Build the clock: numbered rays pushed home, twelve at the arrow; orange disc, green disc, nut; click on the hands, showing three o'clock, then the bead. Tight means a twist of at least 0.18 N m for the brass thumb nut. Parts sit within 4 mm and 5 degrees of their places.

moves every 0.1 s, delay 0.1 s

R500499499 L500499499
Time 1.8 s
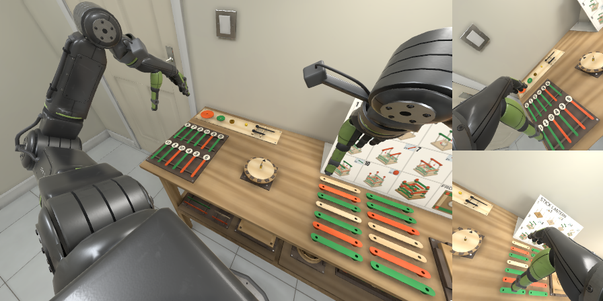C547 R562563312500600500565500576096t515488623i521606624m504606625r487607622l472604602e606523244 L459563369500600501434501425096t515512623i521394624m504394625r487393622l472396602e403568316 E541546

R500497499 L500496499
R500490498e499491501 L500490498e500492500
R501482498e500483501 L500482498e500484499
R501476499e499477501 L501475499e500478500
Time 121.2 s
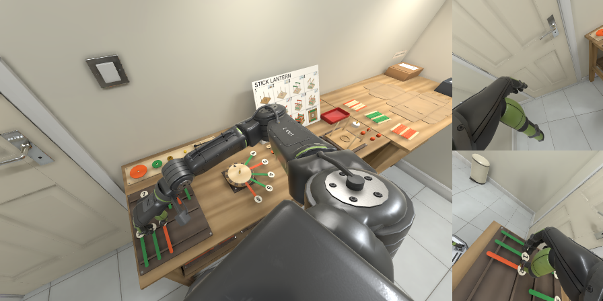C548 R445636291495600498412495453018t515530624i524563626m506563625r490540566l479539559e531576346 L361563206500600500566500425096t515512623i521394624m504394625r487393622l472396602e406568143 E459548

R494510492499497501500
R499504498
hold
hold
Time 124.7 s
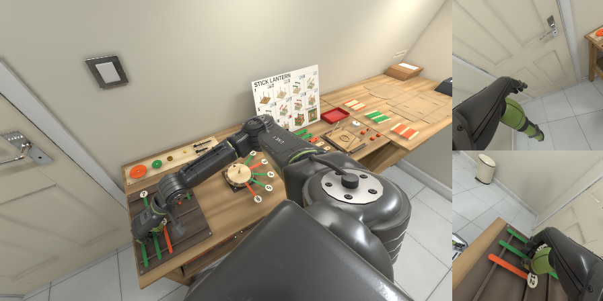C548 R443645290495600498413495451005t515535624i524555625m506556625r490540562l479539556e528581344 L360563206499600500566501425096t515512623i521394624m504394625r487393622l472396602e405568143 E459548

R501500500r500500497l500500498
R501492501t502516495i498492497l500500498
R501481501t502515495i498493497r500501497l500501498
R504476504500501501500t502514496m500494497l500501498
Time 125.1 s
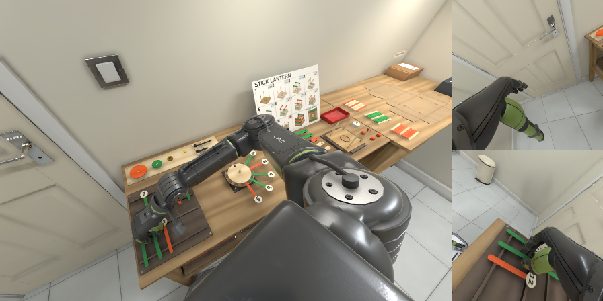C548 R443640290495600498413494451005t515535624i524555625m506556625r490540558l479540553e529579344 L360563206500600500566500425096t515512623i521394624m504394625r487393622l472396602e406568143 E459548

R509479510500502500500t502513496i499494497
R517485520500502500500i499494498r500501499l500501499
R525492532500503500500l500501499
R533497542501504501500r499501499e545481506
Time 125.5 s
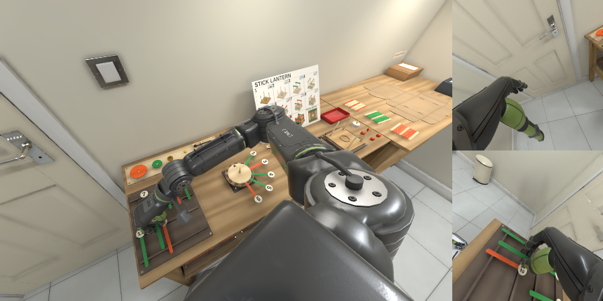C548 R450635299495600498411495454006t515535625i524555625m507556625r490541557l478541552e539574348 L361563206500600500566501425096t515512623i521394624m504394625r487393622l472396602e406568143 E459548

R539499549501505501500
R542499553501505500500
R543499554501505500500t501512496m499495498r500502499l500501500
R543499555502506501500
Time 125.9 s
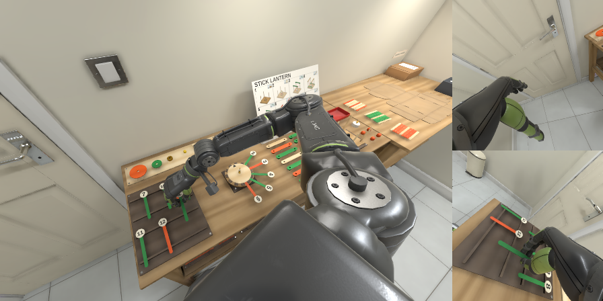C548 R467635322494600500408494461006t515535625i524555625m507556625r490542556l478541551e562565347 L360563206499600500566501425096t515512623i521394624m504394625r487393622l472396602e405568143 E459548

R543500555502505500500t501511497
R543500556502505500500
R542500555501505501500
R543500555501505500500i499495498
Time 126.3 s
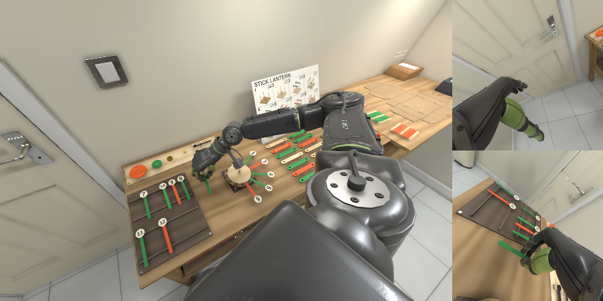C548 R485635346492600503405494469006t515535625i524555625m506556625r490543556l478542551e579561340 L360563206499600500566501425096t515512623i521394624m504394625r487393622l472396602e405568143 E459548

R543500555502505500500e518492490
R542500553502505501500t501510497m500496498
R541499552502505501500
R535501544501504500500
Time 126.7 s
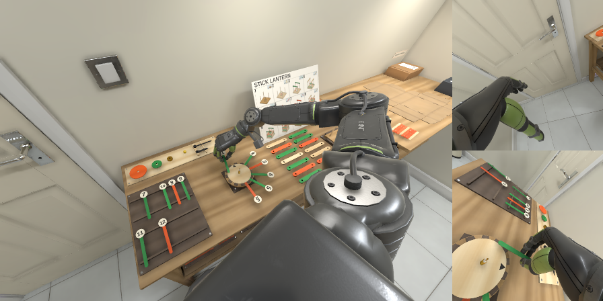C548 R505635373491599506403493477006t515535625i524555625m507556625r490543556l478542551e585559336 L360563206499600500566501425096t515512623i521394624m504394625r487393622l472396602e405568143 E459548

R528503535501503500500
R518504523501502500500
R509503513
R504502505
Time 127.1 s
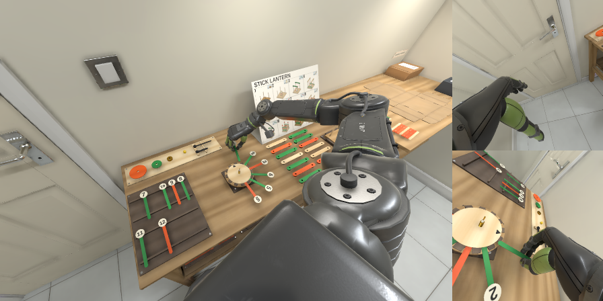C548 R511637382491599506402492480006t515535625i524555625m507556625r490543556l478542551e585560337 L360563206499600500566501425096t515512623i521394624m504394625r487393622l472396602e405568143 E459548

hold
hold
hold
hold
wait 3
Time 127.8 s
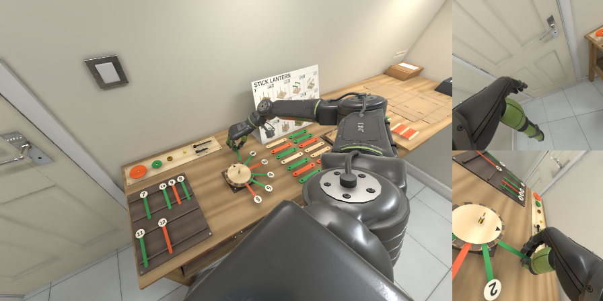C548 R511637382491599507402493479006t515535625i524555625m507556625r490543556l478542551e585560337 L360563206499600500566501425096t515512623i521394624m504394625r487393622l472396602e405568143 E459548

R499499499
R499500499500501500500
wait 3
R500500499
R500502499
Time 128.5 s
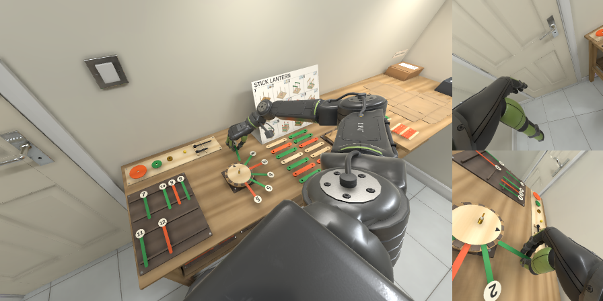C548 R511637382491599507402493480006t515535625i524555625m507556625r490543556l478542551e585561337 L360563206499600500566501425096t515512623i521394624m504394625r487393622l472396602e405568143 E459548

R499505499500502500500
R499507499500503500500
R499507499500502500500
R500505499500502500500
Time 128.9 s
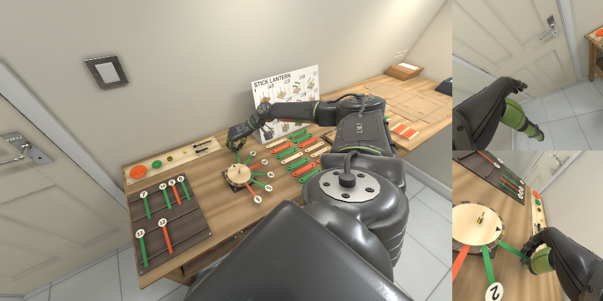C548 R510641382492599506402493483006t515535625i524555625m507556625r490543556l478542551e584561337 L360563206499600500566501425096t515512623i521394624m504394625r487393622l472396602e405568143 E459548

R500502498
R501500495
R501499493
R501499492499500500500
